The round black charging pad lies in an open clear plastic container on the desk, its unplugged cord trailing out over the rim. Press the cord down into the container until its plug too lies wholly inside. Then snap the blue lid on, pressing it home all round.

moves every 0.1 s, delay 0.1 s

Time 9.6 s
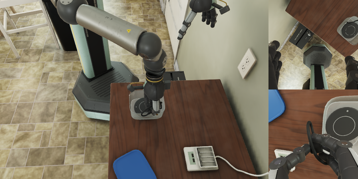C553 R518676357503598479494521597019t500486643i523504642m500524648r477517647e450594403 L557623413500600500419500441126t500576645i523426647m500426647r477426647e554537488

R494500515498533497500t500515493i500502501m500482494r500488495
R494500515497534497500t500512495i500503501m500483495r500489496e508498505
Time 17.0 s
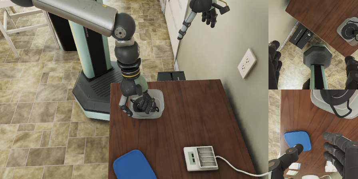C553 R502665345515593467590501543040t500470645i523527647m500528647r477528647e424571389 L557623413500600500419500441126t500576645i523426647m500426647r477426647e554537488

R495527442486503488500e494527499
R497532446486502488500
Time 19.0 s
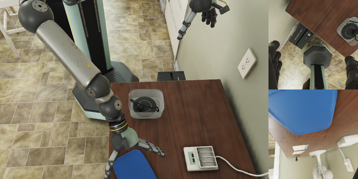C553 R500685304534571438592489538126t500399626i523602629m500603629r477602629e424594391 L557623413500600500419500441126t500576645i523426647m500426647r477426647e554537488

R499504502t500505504i500495503m500495503r500496503
R499512501t500509507i500491505m500491505r500491505
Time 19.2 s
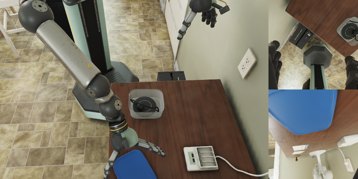C553 R500685304534571438592489538126t500398626i523602629m500601630r477602629e424594391 L557623413500600500419500441126t500576645i523426647m500426647r477426647e554537488

R500519502t500511509i500489506m500489506r500488507
R500521501t500512509i500489506m500489507r500490506
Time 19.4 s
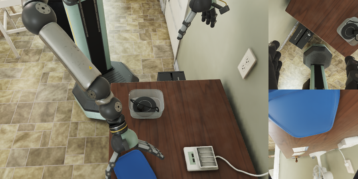C553 R500690304534571438592489538126t500405631i523593634m500594634r477594634e427598392 L557623413500600500419500441126t500576645i523426647m500426647r477426647e554537488

R500520502t500511508i500490507m500489507r500491506
R499515502t500510507i500490507m500494504
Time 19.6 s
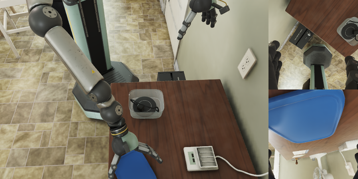C553 R500695304534571438592489538126t500411636i523588638m500588638r477589638e430603395 L557623413500600500419500441126t500576645i523426647m500426647r477426647e554537488

R499510502t500503502i500496503m500495503r500494504
R499507502t500503502i500495503m500495503r500494504
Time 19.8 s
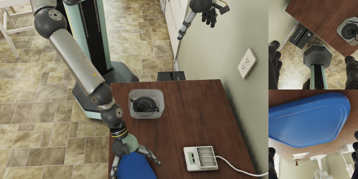C553 R500698304534571438592489538126t500415639i523583641m500585640r477586640e431604396 L557623413500600500419500441126t500576645i523426647m500426647r477426647e554537488

R498505502t500503502r500495503
R499504503t500502501m500499500r500498501
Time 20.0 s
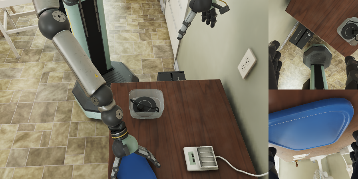C553 R500700303534571438592489538126t500416640i523581642m500581642r477581642e433607398 L557623413500600500419500441126t500576645i523426647m500426647r477426647e554537488

R499502503t500498499i500499500r500499500
Rt500501501i500499500m500499501r500499500
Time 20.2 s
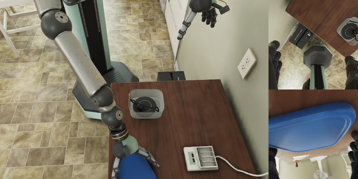C553 R500700304534571438592489538126t500417640i523580643m500581642r477581643e434608399 L557623413500600500419500441126t500576645i523426647m500426647r477426647e554537488

Rt500504502i500497501m500499501r500497501
R498499503t500513506i500493503m500494503r500493503
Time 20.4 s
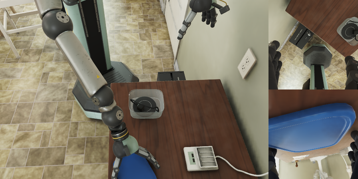C553 R500701304534571438592489538126t500416640i523579643m500581642r477580643e434608399 L557623413500600500419500441126t500576645i523426647m500426647r477426647e554537488

Rt500520508i500490505m500491504r500490505
Rt500516507i500493504m500493503r500492504
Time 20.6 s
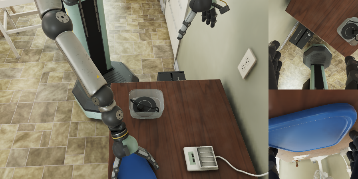C553 R500700303533571438592490538126t500422643i523574645m500577644r477575645e434608399 L557622413500600500419500441126t500576645i523426647m500426647r477426647e554537488

Rt500515506i500492504m500492504r500492504
Rr500494503
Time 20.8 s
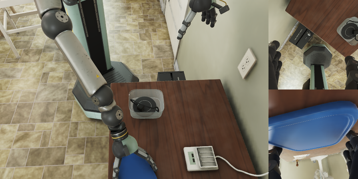C553 R499700303533571437592490538126t500426645i523572647m500573646r477571647e434608399 L557622413500600500419500441126t500576645i523426647m500426647r477426647e554537488

Rt500511504i500493502m500495503r500495502
Rt500511504i500493502r500496501
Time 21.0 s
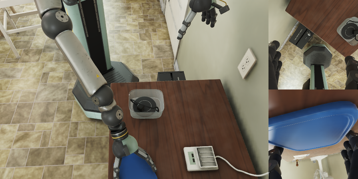C553 R500700303533571437592490538124t500428646i523572647m500570648r477567649e434608399 L557623413500600500419500441126t500576645i523426647m500426647r477426647e554537488

Rt500512504i500491502m500496502r500496500
R500501504m500497501
hold
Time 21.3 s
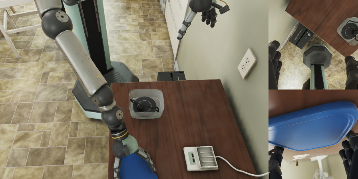C553 R500700303533571437592490538120t500428647i523571647m500567649r477563650e434608399 L557623413500600500419500441126t500576645i523426647m500426647r477426647e554537488

R500500503t500511503
Ri500491502
hold
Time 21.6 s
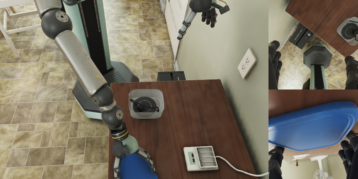C553 R500700303533571437592490538118t500430647i523572647m500566650r477563649e434608399 L557623413500600500419500441126t500576645i523426647m500426647r477426647e554537488

Ri500489503
Rm500499500
Lt500499500i500501500m500501500r500501500
R500494504503497499500 Lt500496500i500504500m500504500r500504500
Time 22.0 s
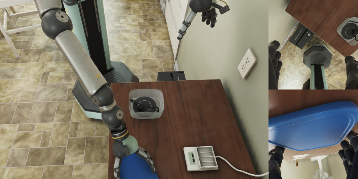C553 R500700303533571437592490538117t500430647i523572646m500565650r477563649e434608399 L557623413500600500419500441126t500576645i523426647m500426647r477426647e554537488

R500484505505494499500i500488503 Lt500492500i500508500m500508500r500508500
R500473510508490499500t500509502 Lt500490500i500510500m500510500r500510500
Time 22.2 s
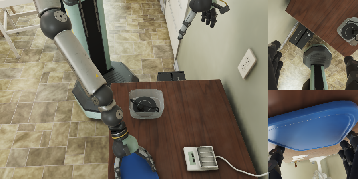C553 R500698304536573442590489541116t500430647i523572646m500564650r477563649e431605396 L557623413500600500419500441123t500572645i523431647m500431647r477431647e554537488

R502467518511485499500 Lt500489500i500510500m500510500r500510500
R505465527512481498500i500487503 Lt500491500i500510500m500510500r500510500
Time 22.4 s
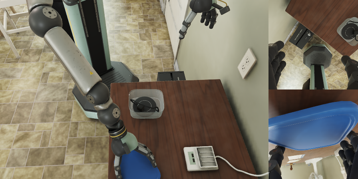C553 R501693306540575448587486547116t500431647i523572646m500564650r477563649e428601394 L557623413500600500419500441113t500567645i523436647m500436647r477436647e554537488

R508464534513479498500t500509502i500486504m500499500r500499500 Lt500493500i500510500m500510500r500510500
R509470537514479498500 Lt500494500i500511500m500511500r500511500
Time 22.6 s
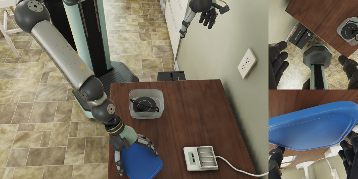C553 R503684314550580465577478560116t500431647i523572646m500564650r477562649e419591389 L557622413500600500419500441099t500560646i523443647m500443647r477443647e554537488

R510477537514478497500 Lt500494500i500509500m500509500r500509500
R510485537512478494500i500485503r500499499 Lt500493500i500504500m500504500r500504500
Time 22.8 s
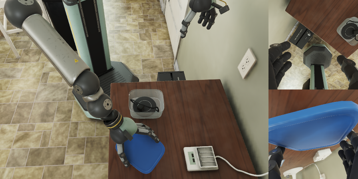C553 R505679323556581482566470569115t500431647i523572646m500563650r477562649e418587388 L557622413500600500419500441090t500557646i523450647m500450647r477450647e554537488

R510490537511479490500 Lt500492499i500503500m500503500r500503500
R510495538511478488500 Lt500499500i500502500m500502500r500502500
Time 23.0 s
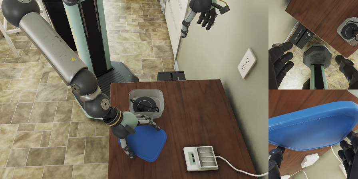C553 R507677328561579493556463574115t500430647i523572646m500563650r477561649e417587388 L557623413500600500419500441086t500555646i523451647m500451647r477451647e554537488

R510498538511478488500 Lt500503500i500500499m500500499r500500499
R511500537510480489500t500511502i500484504m500499499r500499500 Lt500500499i500501500m500501500r500501500
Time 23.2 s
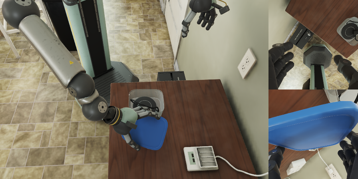C553 R509676336567573510540452578115t500430646i523571646m500563650r477561648e416588388 L557623413500600500419500441083t500553645i523452647m500452647r477452647e554537488

R511500534509482490500 Lt500495499
R508500527507486492500 Lt500489499i500505500m500505500r500505500
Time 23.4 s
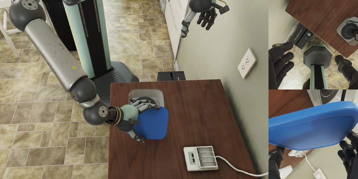C553 R512676344570566525525444579114t500430646i523571646m500562649r477560648e419592389 L557623413500600500419500441084t500554645i523452646m500452646r477452646e554537488

R505500520505489494500 Lt500498500i500501500m500501500r500501500
R502499512503494496500t500508502i500485504 Lt500499500i500499500m500499500r500499500
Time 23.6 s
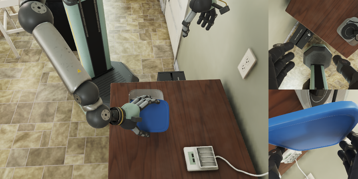C553 R514677349571561535514439578114t500430646i523571646m500562649r477560648e423595391 L557623413500600500419500441076t500548645i523454647m500454647r477454647e554537488

Rt500507501i500486503m500501499r500501499 Li500498500m500498500r500498500
Rt500505501i500487503m500502499r500502499
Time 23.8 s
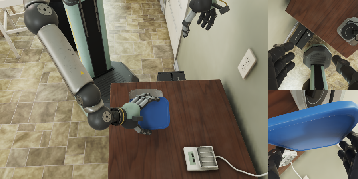C553 R514677351571559539509437577114t500430646i523571646m500562649r477560648e426598392 L557623413500600500419500441078t500549645i523453647m500453647r477453647e554537488

Rt500505501i500488503m500503499r500503499
Rt500504501i500491502m500503499
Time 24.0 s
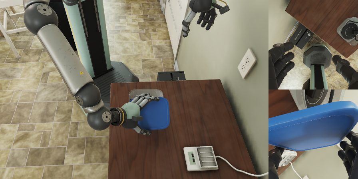C553 R514677351571558539509437577117t500429645i523570646m500564648r477561648e426598392 L557623413500600500419500441078t500549645i523453647m500453647r477453647e554537488

Rt500504501i500492502m500503499r500503500
Rt500503501i500494502m500503500r500503500
Rm500503500 L500499503
Rm500501500
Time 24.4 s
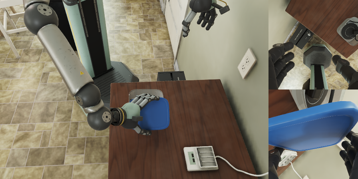C553 R514677351571559539510437577121t500428644i523570646m500567647r477565647e426598392 L557623413500600500419500441078t500549645i523453647m500453647r477453647e554537488

Rt500506502i500492502m500499500r500499500
Rt500510503i500491502m500496500r500497500 L499499502
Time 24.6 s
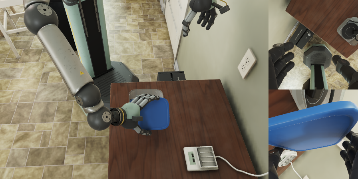C553 R514677351571559539510437577122t500428644i523570646m500567647r477565647e426598392 L557622413500600500419500441078t500549645i523453647m500453647r477453647e554537488

Rt500512504i500490503m500496501r500496501
R500499505t500511503 Lt500497500i500503500m500503500r500503500
R502501511501500501500t500509502i500488502r500498500 Lt500494500i500506500m500506500r500506500
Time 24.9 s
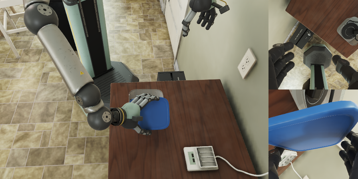C553 R514677351571559539510437577116t500430645i523571646m500564648r477562648e426598392 L557622414500600500419500441078t500549645i523453647m500453647r477453647e554537488

R504502517502501502500i500486503 Lt500490500i500509500m500509500r500509500
R505502521502502502500t500507502i500487503 Lt500490500i500511500m500511500r500511500
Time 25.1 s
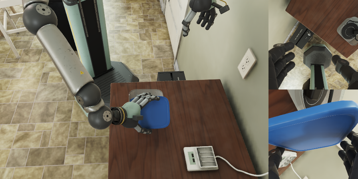C553 R515677353571559539510437577115t500431646i523572645m500564648r477561648e425598392 L557622413500600500419500441073t500547645i523455647m500455647r477455647e554537488

R504502522t500506502i500488503m500501500r500501500 Lt500489500i500511500m500511500r500511500
R502500522497500500500t500504501i500489503m500502499r500502500 Lt500489500i500510500m500510500r500510500
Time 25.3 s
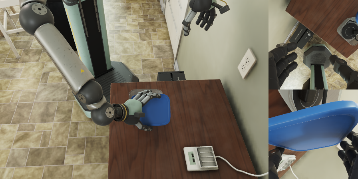C553 R516678358570559539512436575116t500430645i523571645m500564648r477560648e421596390 L557622414500600500419500441059t500540645i523463647m500463647r477463647e554537488

R499497522494500500500t500503501i500491503m500502499r500503500e480487493 Lt500495500i500503500m500503500r500503500
R496495523492500500500m500502499e477485493 Lt500499500
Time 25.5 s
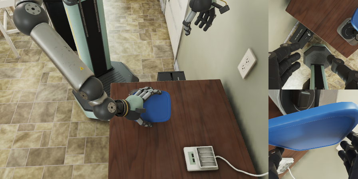C553 R517678362571560537512438578118t500429645i523571645m500565648r477562648e415593389 L557622414500600500419500441047t500534645i523469647m500469647r477469647e554536488

R495495523492500500500i500492502r500502499 Lt500498500i500503500m500503500r500503500
R496495521493500500500 Lt500495499
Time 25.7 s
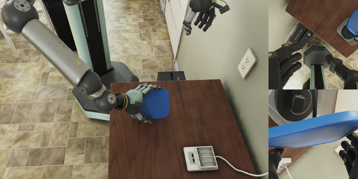C553 R516678366571562534512442580119t500428645i523570646m500565648r477563648e412591388 L557622413500600500419500441047t500533645i523468647m500468647r477468647e554536488

R497496518494500500500t500505502i500492502 Lt500485497i500508499m500508499r500508499
R498498511t500506502 Lt500499500i500501500m500501500r500501500
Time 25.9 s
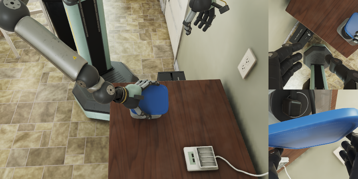C553 R515677370571564531513446583120t500428645i523570646m500566647r477564647e407589387 L557622414500600500419500441044t500532645i523470647m500470647r477470647e554536488

R499499504499500500500r500499500 Lt500502501
Ri500492502
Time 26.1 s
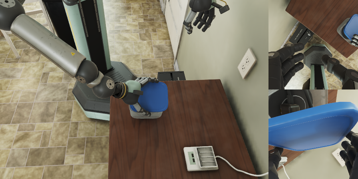C553 R515676372571565529513449585120t500428645i523570646m500566647r477564647e405588387 L557622414500600500419500441034t500525644i523474646m500474646r477474646e554536488

hold
hold
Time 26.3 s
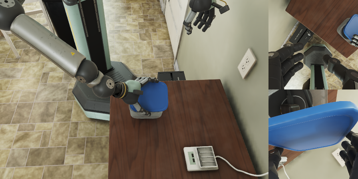C553 R515676372571565529513449585120t500428645i523570646m500566647r477563647e405588387 L557622413500600500419500441040t500529645i523472647m500472647r477472647e554536488

R499501508494500499500
R497503514487501499500
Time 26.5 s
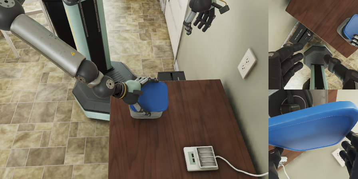C553 R515676372571565528513449585120t500428645i523570646m500566647r477563647e405588387 L557622413500600500419500441040t500530645i523472647m500472647r477472647e554536488

R496504517485501498500
R497503516486501498500
